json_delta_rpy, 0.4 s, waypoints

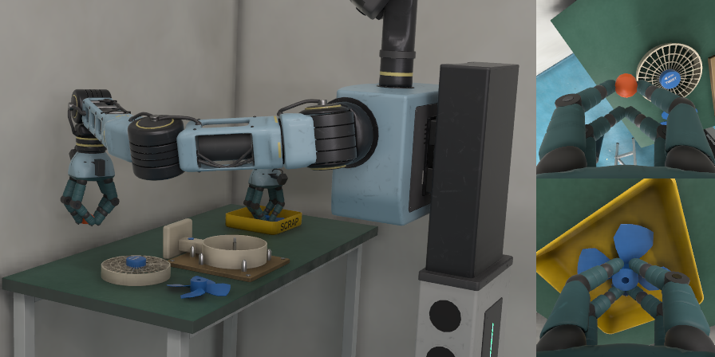R 554 -403 25, 0 0 -100, 47 88 0, 5, tips 19 -10 131, 19 11 131, -19 9 130, -19 -9 130. L 580 227 128, 0 0 -100, -42 -91 0, 19, tips 18 18 131, 19 -17 130, -19 -7 127, -19 6 127. Base. Camera -572 1534 532, 49 -85 -18, -86 -51 4

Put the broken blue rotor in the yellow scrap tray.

{"right": {"position": {"x": -0.1, "y": 0.4, "z": -1.9}, "rotation": {"roll": -0.1, "pitch": 0.6, "yaw": -0.5}, "grip": 0.15, "thumb": {"thumb_x": 0.3, "thumb_y": -8.2, "thumb_z": -0.2}, "index": {"index_x": 0.0, "index_y": 7.8, "index_z": 0.1}, "middle": {"middle_x": 0.0, "middle_y": 8.2, "middle_z": 0.2}, "ring": {"ring_x": 0.0, "ring_y": -8.1, "ring_z": 0.2}}, "left": {"position": {"x": 0.3, "y": -0.4, "z": 0.0}, "grip": 0.04, "thumb": {"thumb_x": 0.0, "thumb_y": -11.9, "thumb_z": -4.0}, "index": {"index_x": -2.0, "index_y": 18.6, "index_z": -7.7}, "middle": {"middle_x": 0.0, "middle_y": 6.1, "middle_z": -2.7}, "ring": {"ring_x": 0.0, "ring_y": -5.4, "ring_z": -2.6}}}
